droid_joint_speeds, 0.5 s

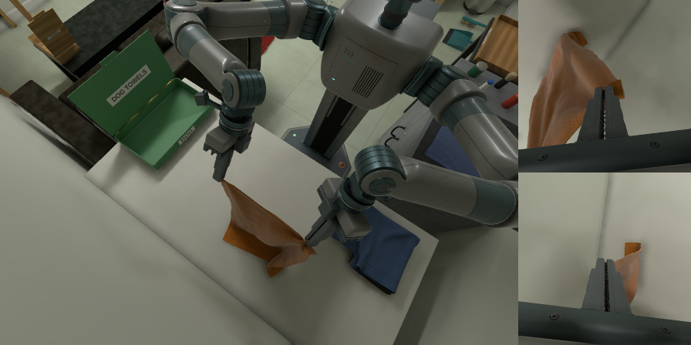R joints 108 31 -82 98 -98 94 -24, 697 -138 480, 47 0 -88, -88 0 -47, 3. L joints 115 33 -92 99 -93 87 21, 696 151 480, 47 0 -88, 62 71 33, 3. Torso joints 778. Base. Camera 824 60 1112, -29 -17 -94, -58 81 3

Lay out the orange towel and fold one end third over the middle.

[-0.09, 0.06, 0.00, 0.22, 0.14, 0.05, 0.18, 0.99, -0.08, 0.06, 0.00, 0.21, 0.14, 0.05, 0.15, 1.00, 0.000, 0.000, 0.000, 0.000]
